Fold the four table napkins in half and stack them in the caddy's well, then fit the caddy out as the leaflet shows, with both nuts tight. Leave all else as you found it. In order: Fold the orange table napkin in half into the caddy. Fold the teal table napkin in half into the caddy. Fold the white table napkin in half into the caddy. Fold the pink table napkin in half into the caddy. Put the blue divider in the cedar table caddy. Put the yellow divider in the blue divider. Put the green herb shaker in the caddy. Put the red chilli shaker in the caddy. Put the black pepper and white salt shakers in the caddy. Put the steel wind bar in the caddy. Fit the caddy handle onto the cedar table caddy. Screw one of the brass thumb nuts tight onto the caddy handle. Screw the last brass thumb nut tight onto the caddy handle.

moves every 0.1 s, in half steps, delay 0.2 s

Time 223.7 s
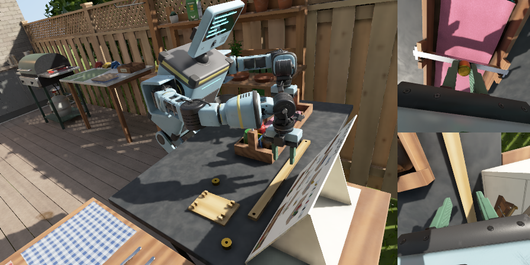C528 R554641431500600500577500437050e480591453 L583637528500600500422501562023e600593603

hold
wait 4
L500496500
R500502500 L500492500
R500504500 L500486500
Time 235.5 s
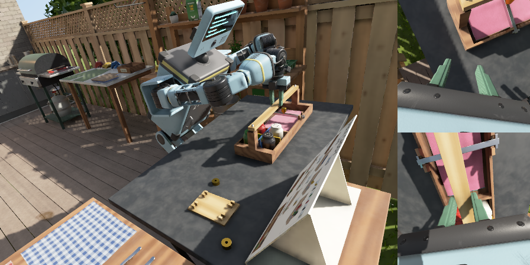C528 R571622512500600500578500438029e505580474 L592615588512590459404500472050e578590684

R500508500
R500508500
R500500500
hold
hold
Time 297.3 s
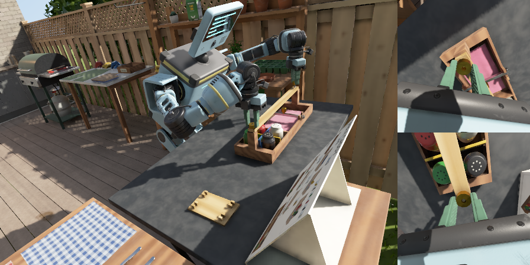C528 R534619466501600500568499427028e465597455 L607614558500600500511500401028e601578633

R500500500500580500497
R500500500500582500497
R500500500500582500497
R500500500500580500497
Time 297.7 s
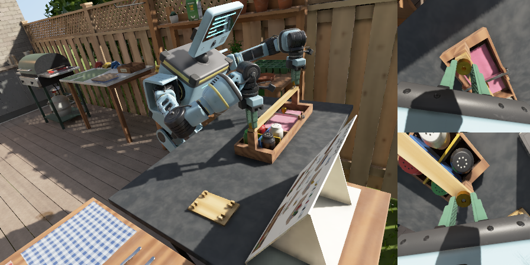C528 R534619466500600499523499403028e465597455 L607614558500600500511500401028e601578633

R500500500500580500497
R500500500500582500497
R500500500500582500497
R500500500500580500497
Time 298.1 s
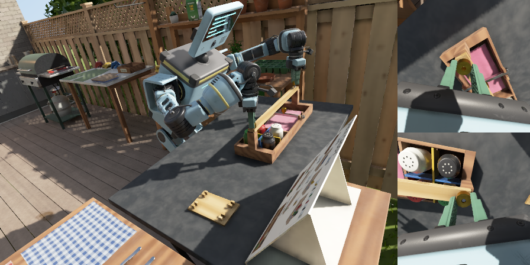C528 R534619466499600499458499409028e465597455 L607614558500600500511500401028e601578633

R500500500500580500497
R500500500500580500497
R500500500500580500497
R500500500500582500500
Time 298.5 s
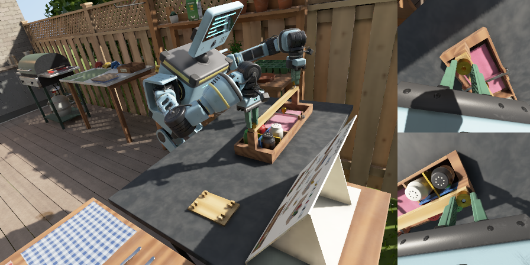C528 R534619466499600500414499449028e466597455 L607614558500600500511500401028e601578632

R500500500498580499500
R500500500498580499500
R500500500500580500500
R500500500500582500500
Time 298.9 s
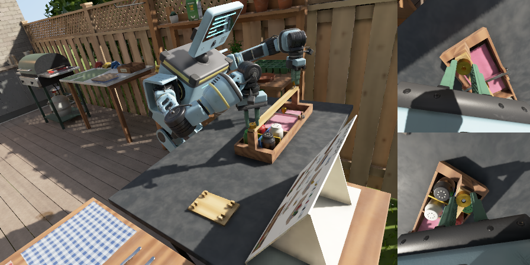C528 R534619466499600500400499506028e466596455 L607614558500600500511500401028e601578632

R500500500500578500500
R500500500500554500500
hold
hold
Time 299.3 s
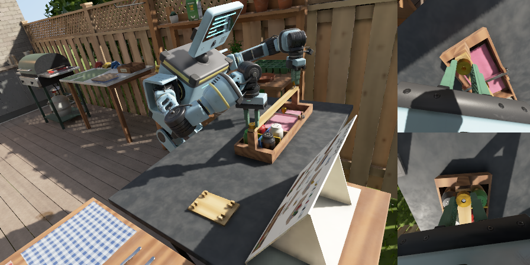C528 R534619466499600500416499555028e466597455 L607614558500600500511500401028e601578632

R500500500500500500497
R500500500500500500515
hold
hold
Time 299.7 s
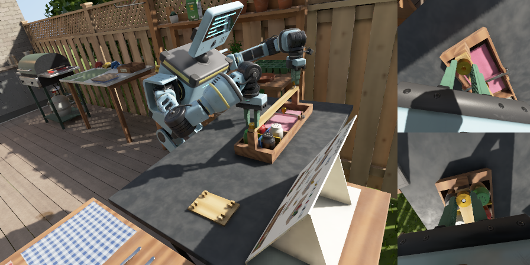C528 R534619466499600501422499563029e466597455 L607614558500600500511500401028e601578632

hold
hold
R500500500500484500500
R500500500500446500500
R500500500500414500500
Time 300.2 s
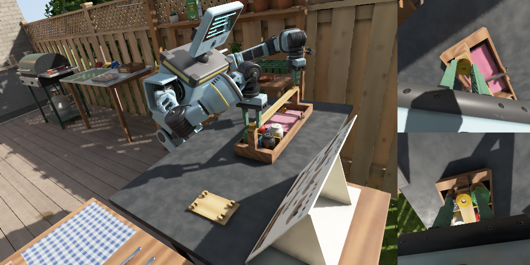C528 R534619466499600501422499562043e466597455 L607614558500600500511500401028e601578632

R498500499500400500500
R498500499500400500500
R500500500500400500500
R501500498499398502500
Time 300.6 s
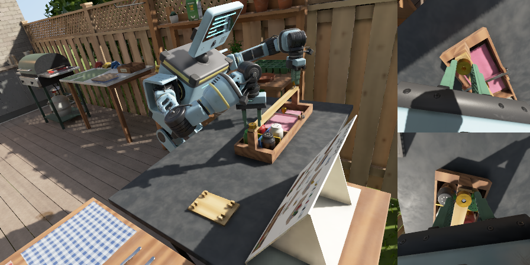C528 R534619466499600500401499514043e466597455 L607614558500600500511500401028e601578633

R501500498499398502500
R500500500500400500500
R499500502500400500500
R500500500500400500500
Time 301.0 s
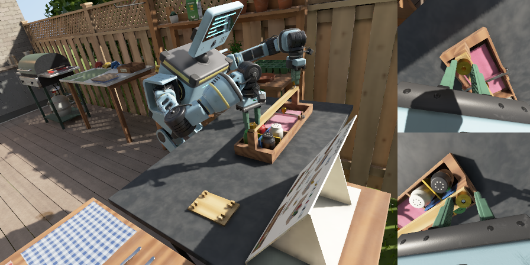C528 R534619466499600499418498443043e466596455 L607614558500600500511500401028e601578632

R500500500500400500500
R500500500500400500500
R500500500500400500500
R502500499500398500500
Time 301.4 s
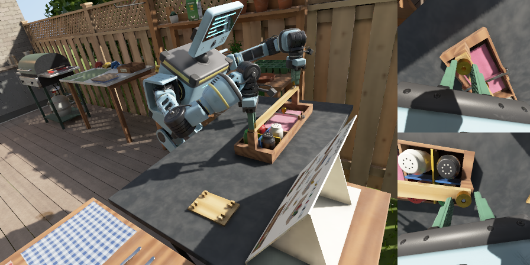C528 R534619466500600499488499401043e465597455 L607614558500600500511500401028e601578632

R502500499500398500500
R500500500500400500500
R499500502500422500500
R500498500498462499500
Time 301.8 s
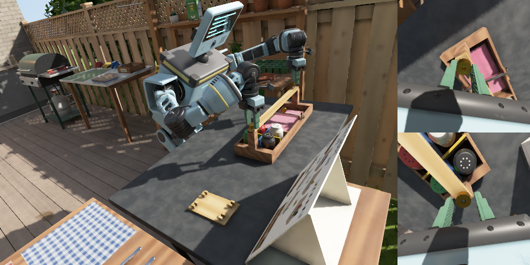C528 R535620466501600500559499419043e465597455 L607614558500600500511500401028e601578633

hold
R500500500
R500500500500500500500
hold
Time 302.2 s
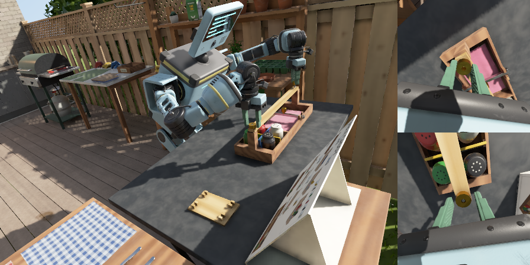C528 R535619466501600499578498437043e465597455 L607614558500600500511500401028e601578632

R500500500
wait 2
R500500500500500500497
R500500500500500500497
R500500500500500500497
hold
R500500500500500500497
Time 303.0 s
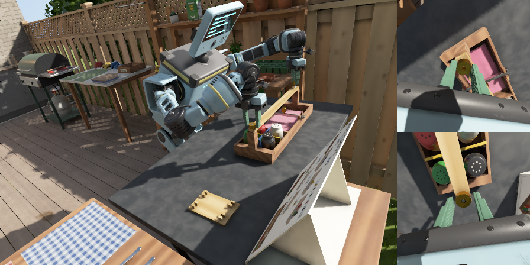C528 R535619466501600499578499437040e465597455 L607614558500600500511500401028e601578632

hold
R500500500500500500497
hold
R498500499500500500497
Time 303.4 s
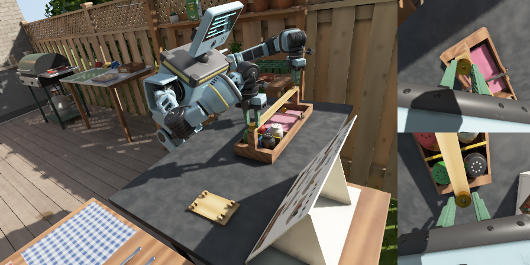C528 R535619466501600499578499437031e465597455 L607614558500600500511500401028e601578632

hold
R500500500500500500497
hold
R500500500500500500497
R500500500500500500497
R500500500500500500497
R500500500500500500497
R500500500500500500497
R500500500500500500497
R500500500500500500497
R500500500500500500497
R500500500500518500500
R500500500500550500497
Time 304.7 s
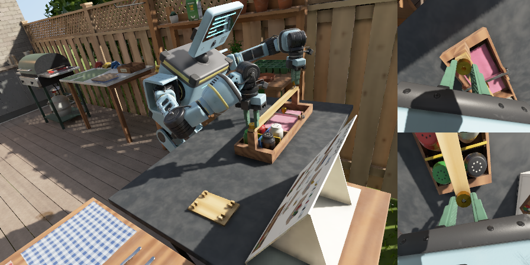C528 R534619466501600499578499437028e465598455 L607614558500600500511500401028e601578632

R500500500500572500497
R500500500500580500497
R500500500500580500497
R500500500500580500497
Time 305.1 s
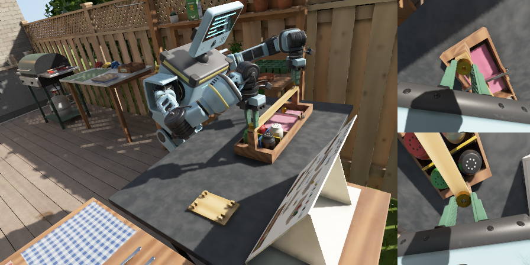C528 R534619466501600499548499412028e465598455 L607614558500600500511500401028e601578632

R500500500500580500497
R500500500500582500497
R500500500500582500497
R500500500501580498497
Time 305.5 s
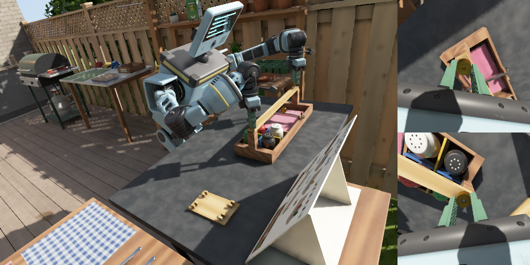C528 R534619466500600499498499400028e465597455 L607614558500600500511500401028e601578632

R500500500501580498497
R500500500500582500500
R500500500500582500500
R500500500500580500500
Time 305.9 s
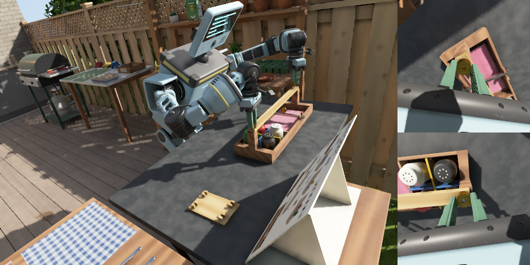C528 R534619466500600499442499418028e466597455 L607614558500600500511500401028e601578632

R500500500500580500500
R500500500500580500500
R500500500500580500500
R500500500500580500500
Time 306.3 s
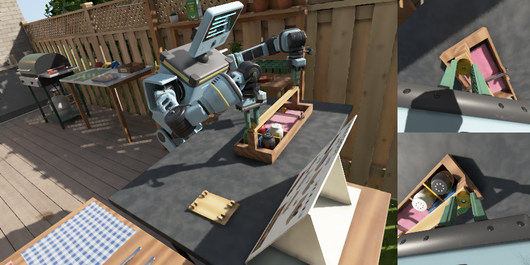C528 R534620466498600499404498472028e466596455 L607614558500600500511500401028e601578633

R500500500500580500500
R500500500500582500500
R500500500500582500500
R500500500500564500500
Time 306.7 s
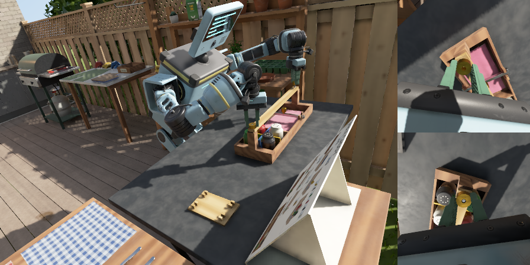C528 R534620466498600500405498531028e466596455 L607614558500600500511500401028e601578632

R500500500500530500500
hold
hold
R500500500500500500515
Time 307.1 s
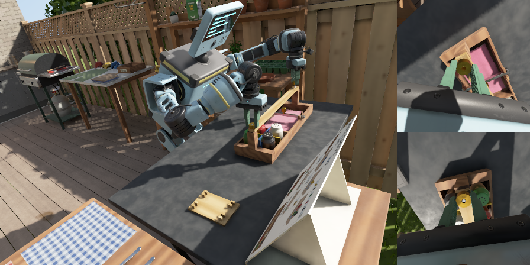C528 R534620466498600501422498562028e466597455 L607614558500600500511500401028e601578633

hold
hold
hold
hold
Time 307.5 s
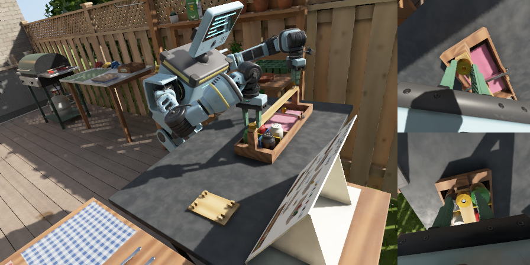C528 R534620466498600501422498562043e466597455 L607614558500600500511500401028e601578632

R500500500500478500500
R500500500500438500500
R500500500500410500500
R500500500500400500500
R498500499500398500500
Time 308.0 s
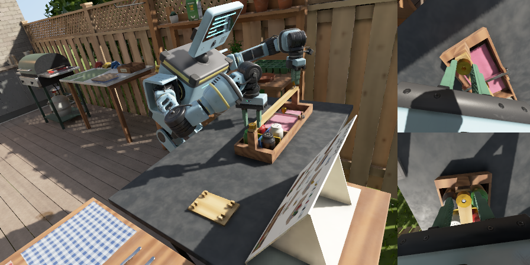C528 R534620466498600501411498545043e466597455 L607614558500600500511500401028e601578632

R498500499500398500500
R500500500499398502500
R500500500499400502500
R500500500500400500500
